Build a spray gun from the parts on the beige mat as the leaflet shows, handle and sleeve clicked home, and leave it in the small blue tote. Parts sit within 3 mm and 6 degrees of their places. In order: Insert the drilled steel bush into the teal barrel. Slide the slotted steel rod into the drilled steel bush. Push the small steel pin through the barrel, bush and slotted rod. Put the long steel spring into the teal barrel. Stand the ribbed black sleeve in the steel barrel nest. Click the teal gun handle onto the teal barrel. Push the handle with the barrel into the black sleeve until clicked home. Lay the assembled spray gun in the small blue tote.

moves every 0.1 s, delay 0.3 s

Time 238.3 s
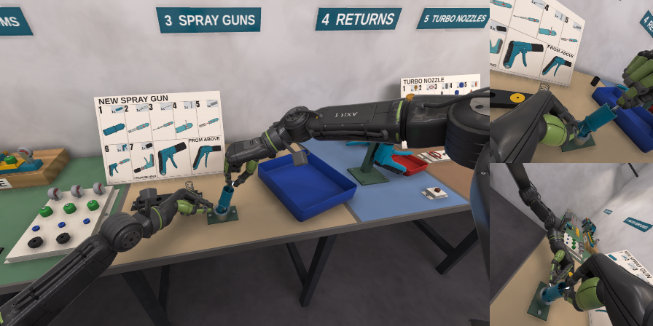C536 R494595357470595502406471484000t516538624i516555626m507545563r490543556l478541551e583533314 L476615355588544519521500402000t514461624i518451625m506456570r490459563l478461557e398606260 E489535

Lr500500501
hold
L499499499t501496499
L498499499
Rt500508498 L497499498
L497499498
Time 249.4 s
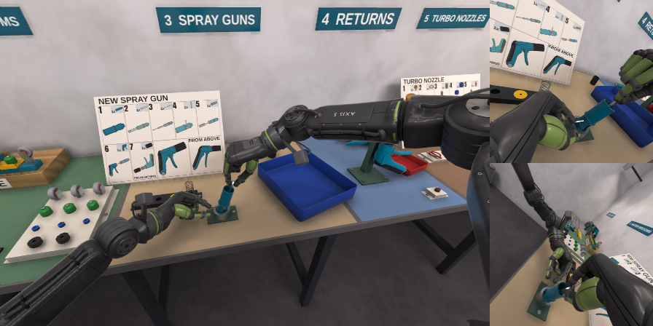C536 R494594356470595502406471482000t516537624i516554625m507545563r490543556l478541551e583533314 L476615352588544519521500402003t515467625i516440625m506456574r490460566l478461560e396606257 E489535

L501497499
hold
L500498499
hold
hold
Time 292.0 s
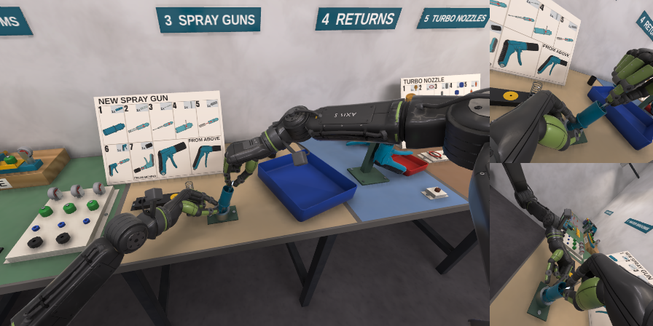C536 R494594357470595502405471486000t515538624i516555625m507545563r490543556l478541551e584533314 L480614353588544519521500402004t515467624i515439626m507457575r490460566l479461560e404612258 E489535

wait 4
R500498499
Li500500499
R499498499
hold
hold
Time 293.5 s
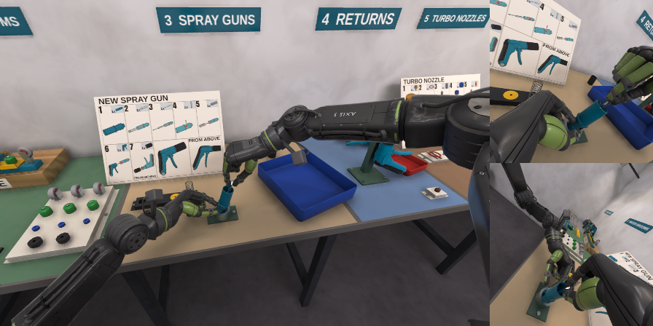C536 R494594356470595502405471486000t515538624i516555625m507545563r490543556l478541551e583532314 L480614353588544519521500402003t515467624i516440625m507457575r490460566l479461560e404613258 E489535

hold
L500499499
L499500499
L498500498
L497501498
L497502499
L497504499
L499504499
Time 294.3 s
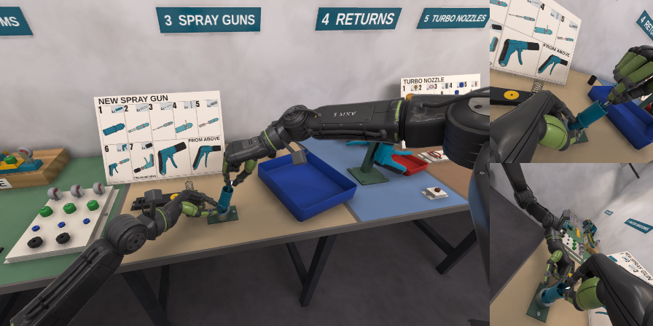C536 R493594356470595502405471486000t515538624i516555625m507545563r490543556l478541551e583532314 L480614353588544519521500402003t515467624i516440626m507457575r490460566l479461560e404612258 E489535

L500503500
L502502500
L503501500
L502499499
hold
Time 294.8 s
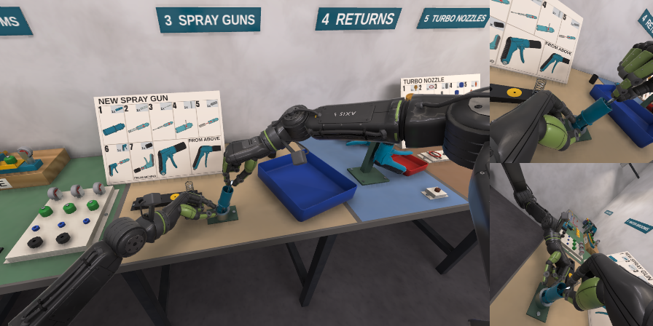C536 R493594356470595502405471486000t515538624i516555625m507545563r490543556l478541551e583532314 L479617353588544519521500402003t515467624i516440626m507457575r490460566l479461560e404613257 E489535

L502498499
hold
hold
L502498499
L502497499
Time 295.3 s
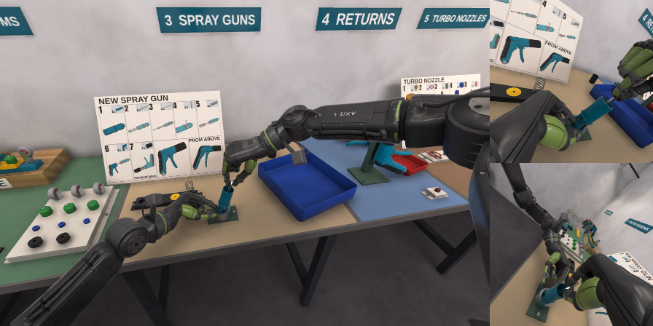C536 R493594356470596502405471486000t515538624i516555625m507545563r490543556l478541551e583532314 L479617353588544519521500402003t515467624i516440626m507457575r490460566l479461560e404613257 E489535

hold
hold
L502498499
Li500500499
L503497499
hold
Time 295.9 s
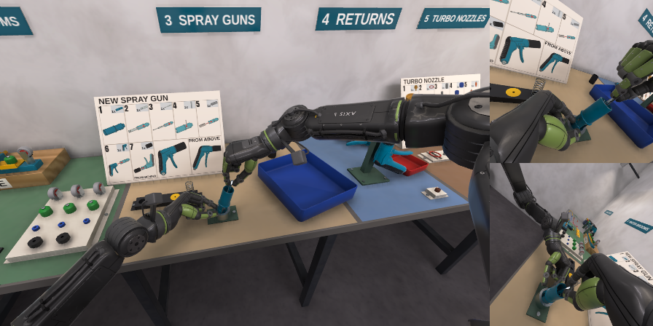C536 R493594356470596502405471486000t515538624i516555625m507545563r490543556l478541551e583532314 L480616353588544519521500402003t515467624i516439626m507457575r490460566l479461560e404613257 E489535

Li500501500
hold
hold
hold
L501499499
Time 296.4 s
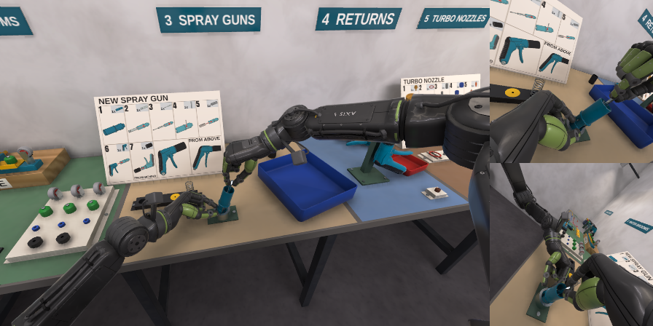C536 R493594356470596502405471486000t515538624i516555625m507545563r490543556l478541551e584532314 L480616353588544519521500402004t515467624i515439625m507457575r490460566l479461560e404613258 E489535

L499498499
L497496498i500501500
L495494497
L495493497
L496492497
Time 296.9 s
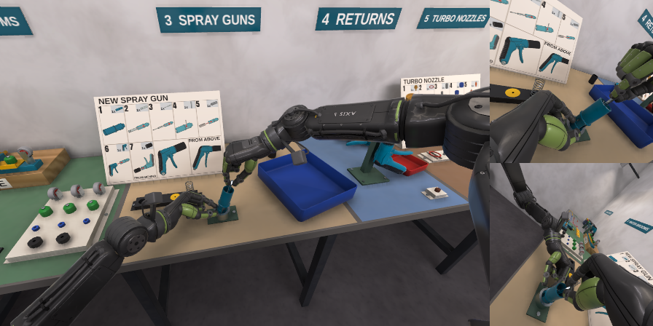C536 R494594356470595502405471486000t515538624i516555625m507545563r490543556l478541551e583532314 L479616353588544519521500402003t515467624i516440625m507457575r490460566l479461560e404613257 E489535

L497493497
L498495498
hold
L500498499
hold
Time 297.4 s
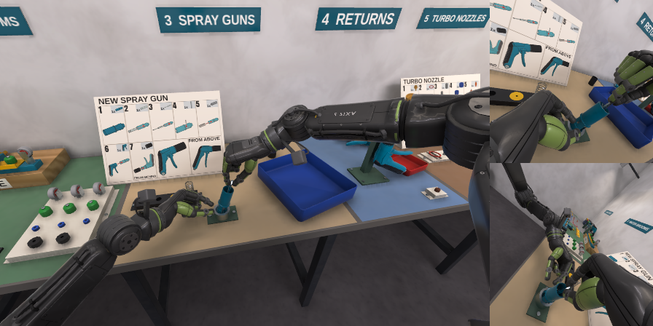C536 R493594356470595502405471486000t515538624i516555625m507545563r490543556l478541551e583532314 L477613352588544519521500402003t515467624i516440625m507457575r490460566l479461560e402612257 E489535

hold
L501500499
L502501499
L503502500
L504503500
L504503500
L504503500
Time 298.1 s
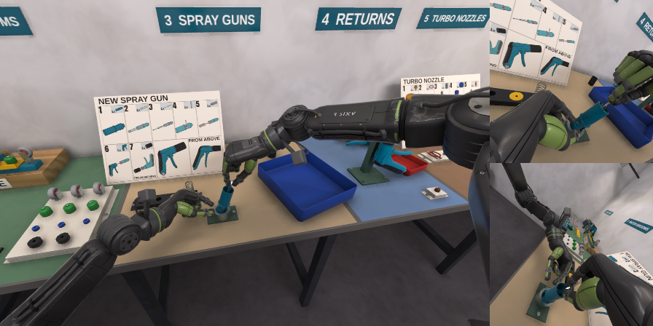C536 R493594356470595502405471486000t515538624i516555625m507545563r490543556l478541551e583532314 L478613352588544519521500402003t515467624i516440625m507457575r490460566l479461560e402612257 E489535

L504502500
L504501500
L503500500
L502500500
hold
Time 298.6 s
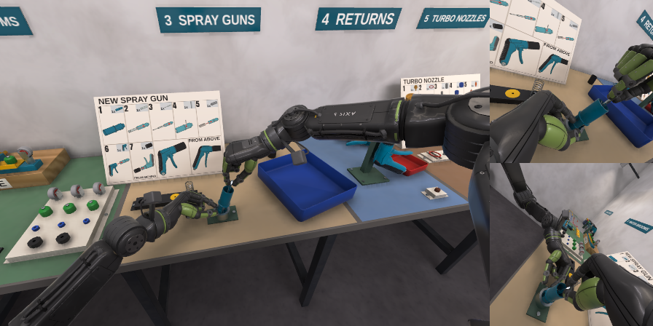C536 R493594356470595502405471486000t515538624i516555625m507545563r490543556l478541551e583532314 L480615352588544519521500402003t515467624i516440625m507457575r490460566l479461560e404613257 E489535

L502499499i500499501
Li500498501
hold
hold
L501499499
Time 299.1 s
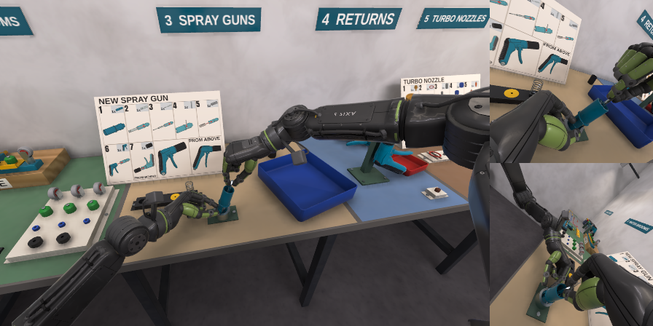C536 R493594356470596502405471486000t515538624i516555625m507545563r490543556l478541551e583532314 L480615353588544519521500402003t515467624i516441625m507457575r490460566l479461560e405613258 E489535

L500499499i499497500
L498497499
L495496498
L494494497i500499500
L494493497i500501500e493494500
